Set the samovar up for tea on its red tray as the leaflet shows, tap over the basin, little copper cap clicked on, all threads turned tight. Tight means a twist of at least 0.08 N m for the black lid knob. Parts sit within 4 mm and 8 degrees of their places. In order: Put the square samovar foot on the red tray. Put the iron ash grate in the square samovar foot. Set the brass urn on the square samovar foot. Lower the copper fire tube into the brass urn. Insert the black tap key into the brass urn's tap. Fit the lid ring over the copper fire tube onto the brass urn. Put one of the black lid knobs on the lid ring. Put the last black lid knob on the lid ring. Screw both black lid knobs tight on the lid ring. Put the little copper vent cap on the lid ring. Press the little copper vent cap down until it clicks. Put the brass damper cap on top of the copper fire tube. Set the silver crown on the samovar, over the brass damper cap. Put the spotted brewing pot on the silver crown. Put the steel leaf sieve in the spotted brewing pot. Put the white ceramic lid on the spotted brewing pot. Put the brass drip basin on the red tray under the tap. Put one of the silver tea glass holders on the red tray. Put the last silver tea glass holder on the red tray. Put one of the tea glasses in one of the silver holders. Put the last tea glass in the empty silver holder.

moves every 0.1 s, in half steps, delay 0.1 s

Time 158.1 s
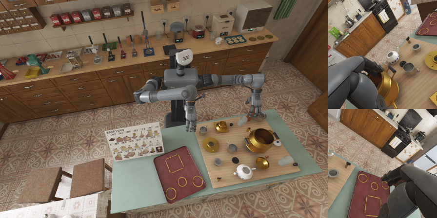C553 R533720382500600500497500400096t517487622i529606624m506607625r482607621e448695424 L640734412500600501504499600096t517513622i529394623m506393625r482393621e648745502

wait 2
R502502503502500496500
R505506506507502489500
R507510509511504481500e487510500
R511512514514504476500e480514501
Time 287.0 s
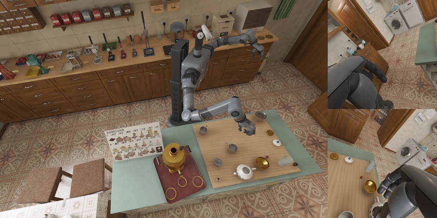C553 R620730370502600497590497457028t517524623i526569625m506569625r487540566e532740409 L702727557513599489423517561024t516481624i526426625m506456575r487460567e628730633

R499500498 L500500497 B491499551
B493499542
B494500532
R499502498 L500500497 B496500522
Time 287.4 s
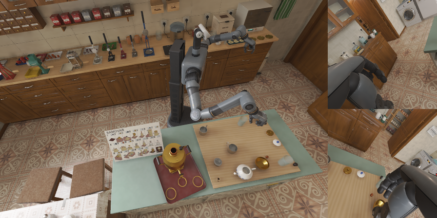C553 R640730384502600497596497471028t517524623i526569625m506569625r487540566e549740410 L693727580515598491415517549024t516481624i526426625m506456575r487460567e608730647

R498500497 B498500511
R498500497 L501500494 B503500507
L502500496 B513500512
B526500525
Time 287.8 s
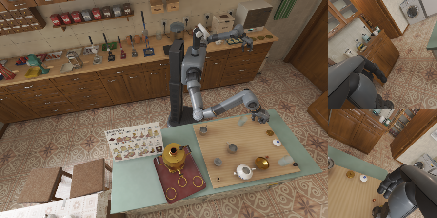C553 R644730387503600497597497474028t517524623i526569625m506569625r487540566e553740410 L691727585515598491413517546024t516481624i526426625m506456575r487460567e602729649

R510504500 L508504501 B537501540
R514504502 B547502551
L507504505 B555503558
R504500505 L501502504 B561503561
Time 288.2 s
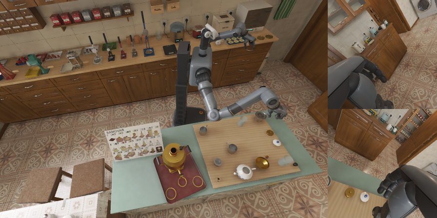C553 R673730393503600498599497484028t517524623i526569625m506569625r487540566e580740408 L700727595516599493409517537024t516481624i526426625m506456575r487460567e605729651

B563504564
B563504565
B561504562
R498496501499500498500 B557503555
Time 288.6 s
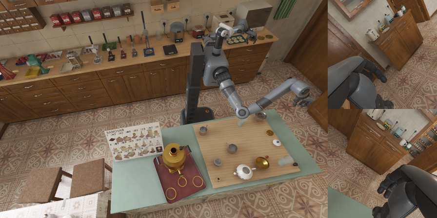C553 R731730418503600499600497506028t517524623i526569625m506569625r487540566e630740411 L714727621517599497403517517024t516481624i526426625m506456575r487460567e608730654

B549503547
B539502538
R493498498 B528501527
R490496497 L495496497 B515501513
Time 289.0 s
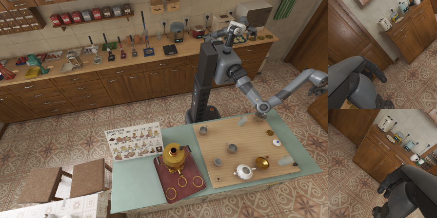C553 R763730439503600498598497518028t517524623i526569625m506569625r487540566e669740420 L720728638517599498402517504024t516481624i526426625m506456575r487460567e610729657

R491496495 L496496495
hold
hold
hold
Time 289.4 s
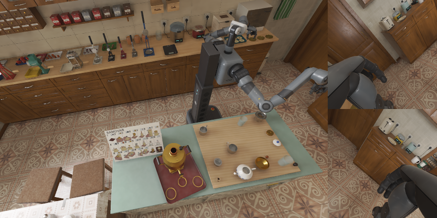C553 R767730442504600499598496520028t517524623i526569625m506569625r487540566e675740422 L720727640517598499402517502024t516481624i526426625m506456575r487460567e612729658

hold
hold
hold
hold
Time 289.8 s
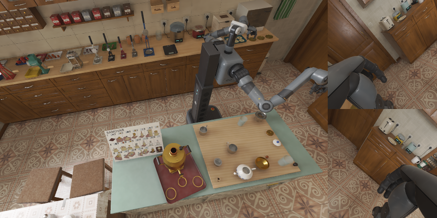C553 R767730442504600499598497521028t517524623i526569625m506569625r487540566e675740422 L721728640517599499401517502024t516481624i526426625m506456575r487460567e612729658

hold
hold
R491514476500508500500t500497500i500503500m500503500 B500500500
R479528448500518500500
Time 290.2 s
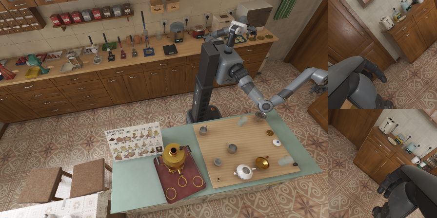C553 R767730442504600499598496520028t517524623i526569625m506569625r487540566e675740422 L720727640517599499401517502024t516481624i526426625m506456575r487460567e611729658

R466544419500530500500
R459554400500538500500
R455560390501540502500
R454562388501540502500
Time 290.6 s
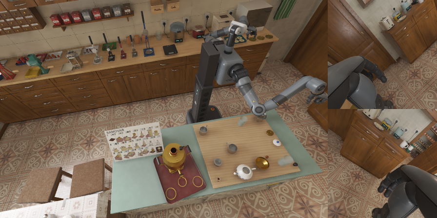C553 R760740423504600498600496496034t517521623i526572625m506572625r487540566e664746420 L720727640517599499402517502024t516481624i526426625m506456575r487460567e611729658

R453562387500542500500
R453562387498542501500
R456562387500542503500
R456562387501542502500
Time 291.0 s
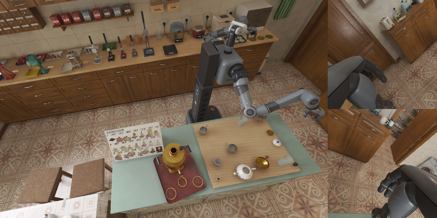C553 R750754398502600498594497466034t517521623i526572625m506572625r487540566e651753419 L720727640517599499402517502024t516481624i526426625m506456575r487460567e612729658

R454564388500542500500
R454564388498542501500
R455562385498542501500
R456562387500542500500
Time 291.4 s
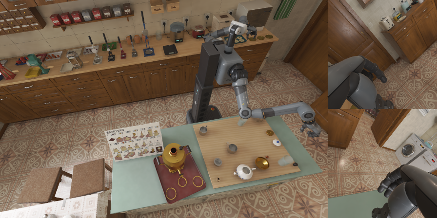C553 R740768374501600499579498438034t517521623i526572625m506572625r487540566e644756421 L720727640517599499402517502024t516481624i526426625m506456575r487460567e612729658

R456564387500542500500
R456564387500540500500
R457560391500540500500
R459556397500538500500
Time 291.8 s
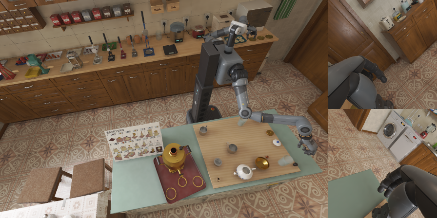C553 R729781349500600500556499417034t517521623i526572625m506572625r487540566e644757421 L720727640517599499402517502024t516481624i526426625m506456575r487460567e611729658

R468544418498530501500
R481530444497522500500
R492516471497512500500
hold
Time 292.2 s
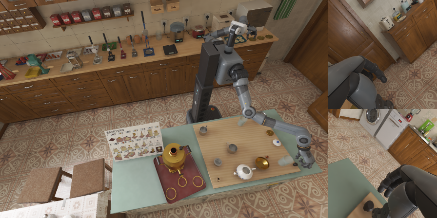C553 R723790333500600500538500407034t517521623i526572625m506572625r487540566e650753420 L720727640517599499402517502024t516481624i526426625m506456575r487460567e611729658

hold
hold
hold
R502518503
